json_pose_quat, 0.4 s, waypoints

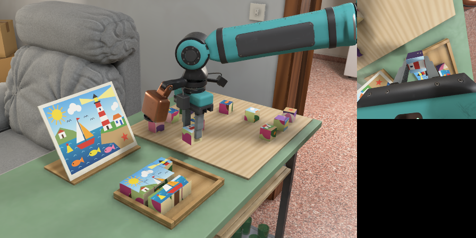R 649 265 118, 0 -1 -100, -97 25 0, 39. Camera 114 1014 577, 56 -72 -42, -79 -62 1
{"arm": {"position": [0.649, 0.265, 0.118], "rotation": [0.001, 0.611, -0.791, 0.003], "gripper": 0.039}}

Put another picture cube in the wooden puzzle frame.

{"arm": {"position": [0.628, 0.352, 0.106], "rotation": [-0.001, 0.706, -0.709, -0.001], "gripper": 0.033}}
